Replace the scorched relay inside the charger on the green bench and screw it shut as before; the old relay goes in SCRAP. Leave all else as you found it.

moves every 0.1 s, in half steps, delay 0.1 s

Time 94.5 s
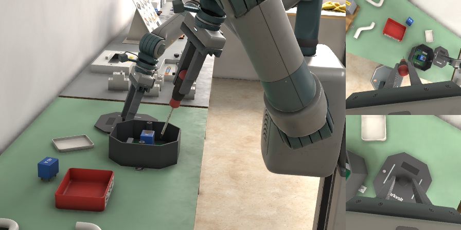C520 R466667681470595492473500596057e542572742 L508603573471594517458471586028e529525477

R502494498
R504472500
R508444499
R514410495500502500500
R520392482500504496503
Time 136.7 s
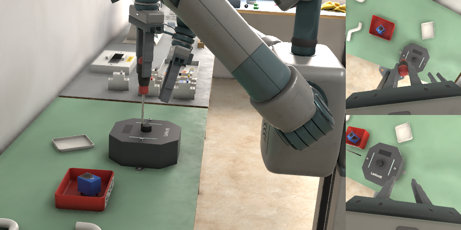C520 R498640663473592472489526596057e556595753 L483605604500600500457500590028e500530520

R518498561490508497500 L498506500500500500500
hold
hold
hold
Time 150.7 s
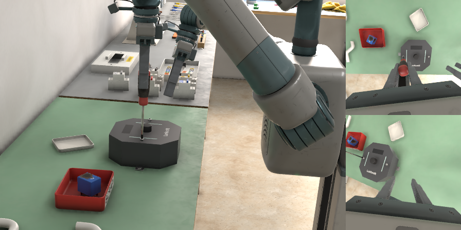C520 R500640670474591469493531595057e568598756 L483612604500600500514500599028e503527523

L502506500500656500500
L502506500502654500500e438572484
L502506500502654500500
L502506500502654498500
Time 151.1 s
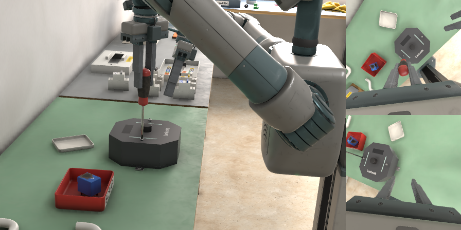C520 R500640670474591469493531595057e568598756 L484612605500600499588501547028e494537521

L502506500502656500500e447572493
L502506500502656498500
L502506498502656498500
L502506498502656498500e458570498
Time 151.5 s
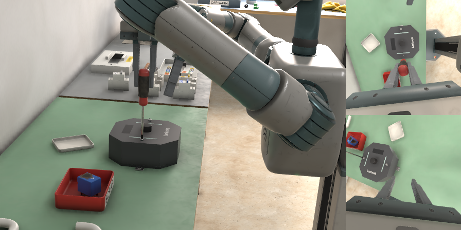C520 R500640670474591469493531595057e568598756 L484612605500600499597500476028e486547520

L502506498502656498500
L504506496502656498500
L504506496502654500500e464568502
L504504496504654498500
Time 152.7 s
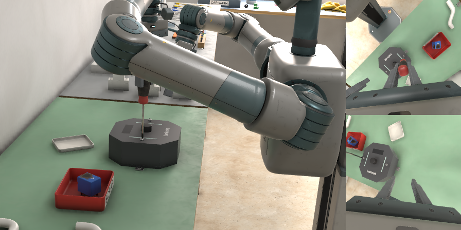C520 R500640670474591469493531595057e568598756 L484610604501600500443500418028e478561522

L500494500500356502500e531440491
L500498498500350500500
L500498500500350500500
L500498498502352500500e532446497
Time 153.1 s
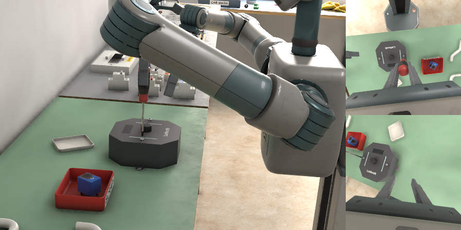C520 R500640670474591469493531595057e568598756 L484610605500600500517500401028e483552520

L500498500502356500500e528456497
L500498498500356502500
L502500498500354500500
L500500498500350500500
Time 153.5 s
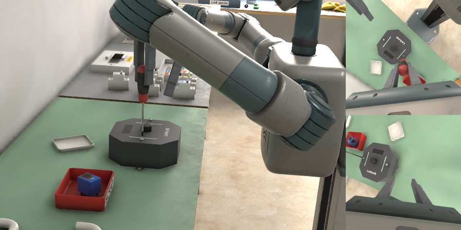C520 R500640670474591469493531595057e568598756 L484610605500600500588500452028e488544520

L500500498500348500500e541444506
L500498496500348500500
L500498496500348500500
L500498496500348502500e554438515
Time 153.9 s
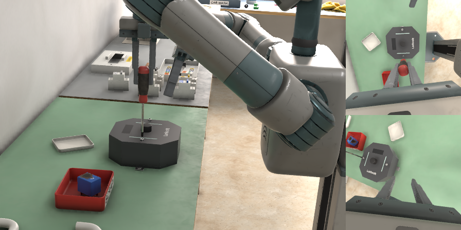C520 R500640670474591469493531595057e568598756 L483610605501600500597499522028e495535520

L500500496500348502500
L502498496500348502500e563436526
L504498496500348500500
L503498494500346500500e568438536
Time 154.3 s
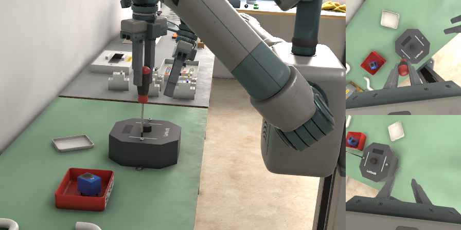C520 R500640670474591469493531595057e568598756 L483610604500600500549500587028e505525524

L503498494500346500500
L502500496500348500500
L502500496500350500500
L502506496500372500500e548468541
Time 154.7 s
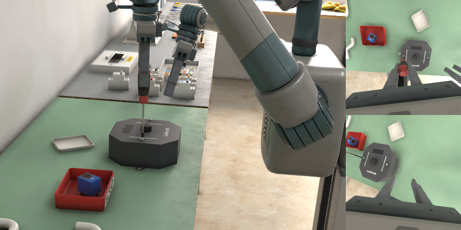C520 R500640670474591469493531595057e568598756 L483611604500600500468500595028e516516530

L502514496500402500500e518488522
L504514498500440500500e495504509
Le488508501
hold
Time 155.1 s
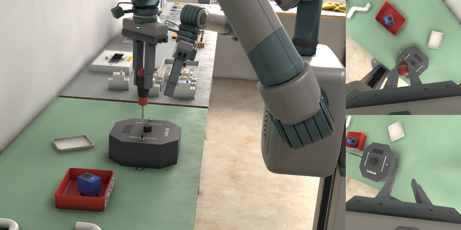C520 R500640670474591469493531595057e568598756 L483612604500600500424500565028e519514532

L502506498
hold
hold
L502506498500548500500
L502506498500594500500
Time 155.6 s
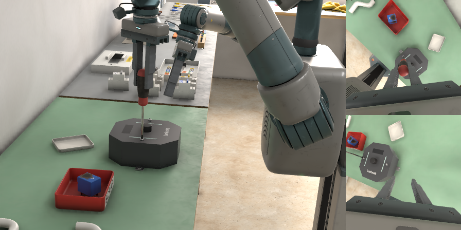C520 R500640670474591469493531595057e568598756 L483612604500600500424500566028e518515532

L500506498500634500500
L500506498502648498500
L500506498502654498500
L500506498502656498500e424568467
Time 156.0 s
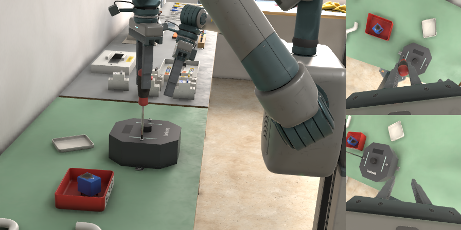C520 R500640670474591469493531595057e568598756 L483612604500600500478500598028e507523525

L500506500502656500500
L502506500502656500500
L502506500502654500500
L502506500502654500500e440572484
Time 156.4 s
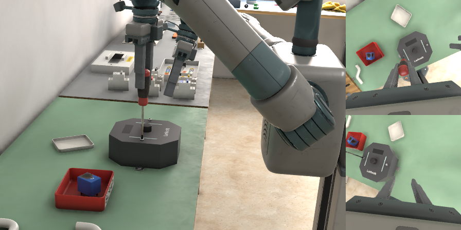C520 R500640670474591469493531595057e568598756 L483612604499600499566501575028e497533521

L502506500502654498500
L502506500502656500500
L502506500502656500500e449572493
L502506498502656498500
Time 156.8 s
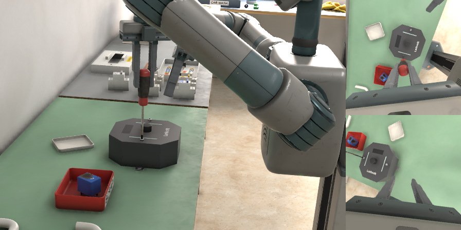C520 R500640670474591469493531595057e568598756 L484612605500600499599501511028e489543520

L502506498502656498500
L502506498502656498500e458568498
L502506498502654500500
L504506496502654500500
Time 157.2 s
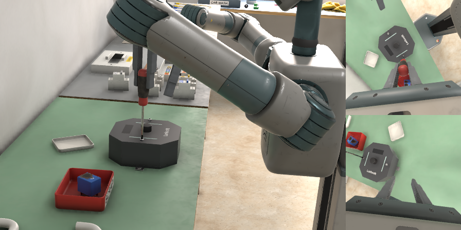C520 R500640670474591469493531595057e568598756 L484612605500600499575499434028e483552520

L504504496502654500500e466566503
L502504496502656498500
L502502496502656498500e471564507
L502500496502648498500
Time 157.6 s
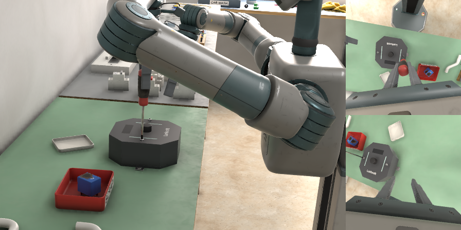C520 R500640670474591469493531595057e568598756 L484612604499600499491499400028e478561522

L502492496502610498500e486532503
L502482498502556498500e504494498
L502480500502480500500e521456490
L502482500502416500500e529438487
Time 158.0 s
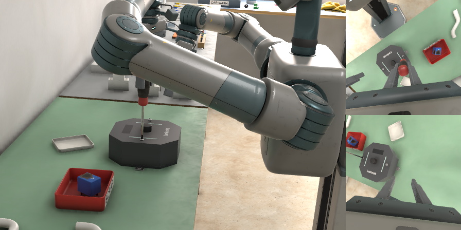C520 R500640670474591469493531595057e568598756 L484611604500600500449500414028e478563522

L502490500500374502500e531438489
L500494498500356500500e531442491
L500498498500350500500
L500498500502348500500
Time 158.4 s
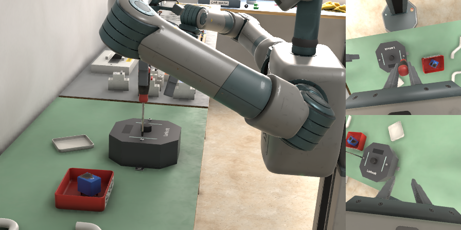C520 R500640670474591469493531595057e568598756 L484610604500600500521500402028e483553520

L500498500502352500500
L500498498500356500500
L500500498500356500500
L500500498500354500500
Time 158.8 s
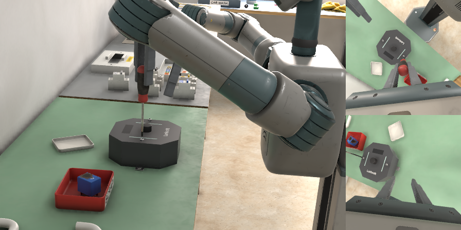C520 R500640670474591469493531595057e568598756 L484610605500600500579500439028e488545520

L500500498500350500500
L500498496500348500500e545440508
L500498496500348500500
L500498496500348502500
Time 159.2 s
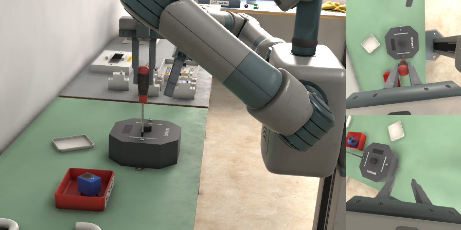C520 R500640670474591469493531595057e568598756 L483610605501600500599499516028e495536520

L502500496500348502500
L501500494500348502500e558438522
L501500494500348500500
L501498494500348500500
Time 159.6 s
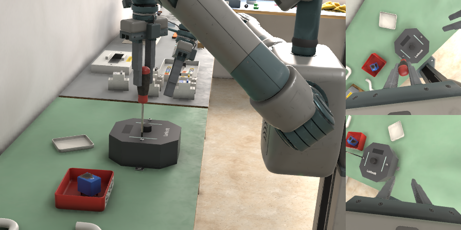C520 R500640670474591469493531595057e568598756 L483611604500600500554500584028e504526523

L502498496500346500500e568440540
L504498496500346500500
L504498496500348500500
L504498496500350500500
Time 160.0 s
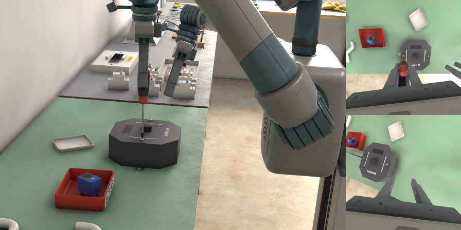C520 R500640670474591469493531595057e568598756 L483611604500600500473500596028e515517529

L502506496500372500500e551468545
L502514496498402500500e519490526
L502516498498440500500e495504511
hold
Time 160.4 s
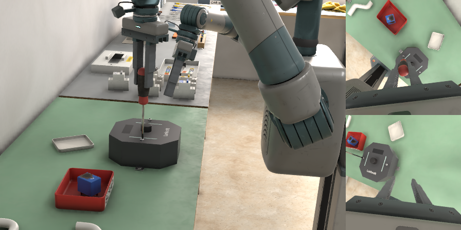C520 R500640670474591469493531595057e568598756 L483612604500600500417500555028e521513534

hold
hold
hold
hold
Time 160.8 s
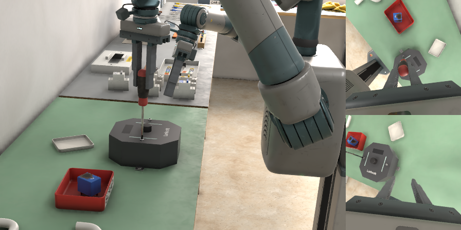C520 R500640670474591469493531595057e568598756 L483612604500600500414500551028e520513534

L502506498500548500500e449534469
L502506498500594500500
L500506498502634500500
L498506496502650498500
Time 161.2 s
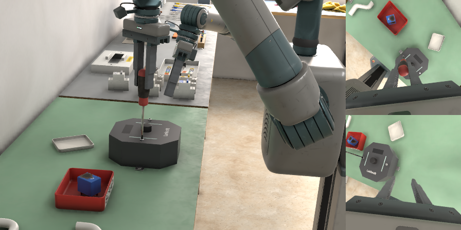C520 R500640670474591469493531595057e568598756 L483612604499600499446500584028e513518529

L498506498502654498500
L500506498502656498500
L500506500500654500500e429570473
L500506500500656500500
